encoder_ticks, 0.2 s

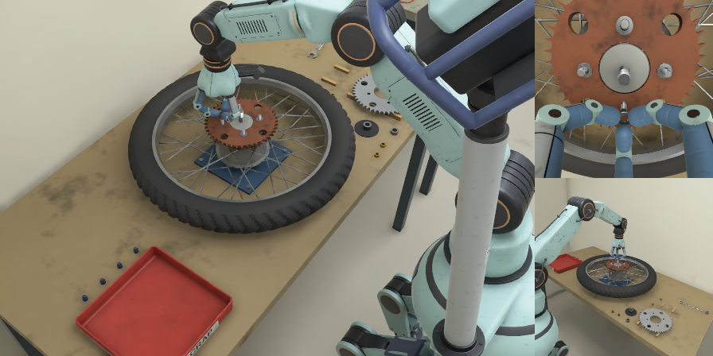R joints -9 35 69 -2 65 -100, 581 87 157, 1 -1 -100, -34 94 -1, 11, tips 0 -13 133, 12 7 132, -12 7 133. Torso joints 194. Base. Camera -168 777 1083, 44 -49 -75, -76 -66 -1
1949,2443,2835,2021,2791,906,11,0,-13,133,12,7,132,-12,7,133,194,0,0,2048

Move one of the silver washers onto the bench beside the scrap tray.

1949,2442,2833,2021,2795,906,0,0,-10,130,7,5,129,-7,4,130,194,0,0,2048
